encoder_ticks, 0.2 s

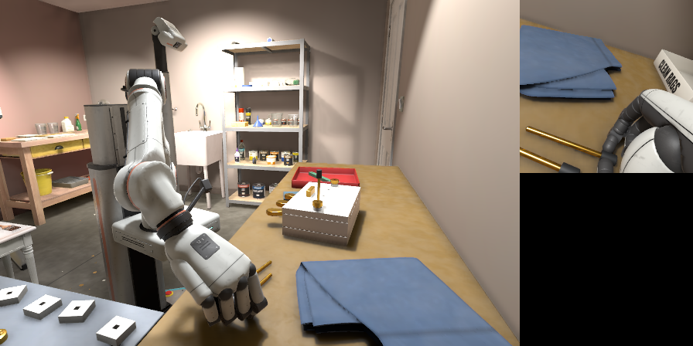R joints 39 25 97 35 49 -74, 632 -281 -3, 2 24 -97, 100 -10 0, 0, tips 24 49 154, 26 79 156, 9 62 94, -14 58 84, -30 58 75. Torso joints 375. Base. Camera 931 -649 385, -54 81 -24, 84 55 -2
2492,2332,3151,2446,2600,1210,0,24,49,154,26,79,156,9,62,94,-14,58,84,-30,58,75,375,0,0,2048

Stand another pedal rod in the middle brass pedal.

2490,2310,3144,2418,2621,1236,0,25,57,151,28,72,152,9,63,90,-14,58,81,-30,59,72,375,0,0,2048
